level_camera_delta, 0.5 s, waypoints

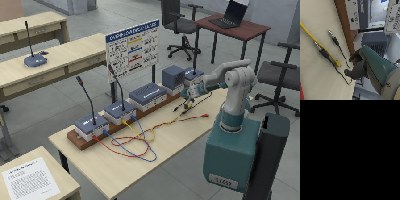R 260 1066 1633, 41 77 48, -76 0 65, 17, tips 15 24 124, 15 70 125, 6 43 74, -10 41 66, -22 39 59. Base. Camera 1128, 0 55 84, 100 0 0

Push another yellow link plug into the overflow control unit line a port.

R496539497500494502496t500502500i501499500m500500500r500500500l500500500
